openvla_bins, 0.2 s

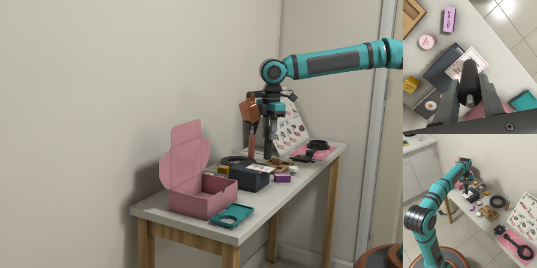R 237 5 1523, -2 97 23, 48 21 -85, 27. Camera 558, 2 -97 -24

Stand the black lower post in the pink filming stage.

150 121 163 129 91 120 40
